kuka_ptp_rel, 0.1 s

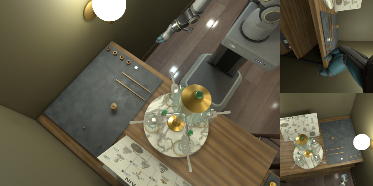R joints 70 43 7 119 -31 -33 -46, 318 -396 75, 1 -61 -79, 100 1 0, 21, tips 13 16 105, 13 62 106, 6 36 62. Torso joints 587. Base. Camera 930 -64 1044, -27 -21 -94, -61 79 0

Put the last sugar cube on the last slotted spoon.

PTP_REL {A1 -0.13, A2 0.06, A3 -0.03, A4 -0.08, A5 0.13, A6 0.06, A7 -0.05}
GRIP(21.1)
SET_base({forward 3.6, left 0.1, turn_left 0.00})
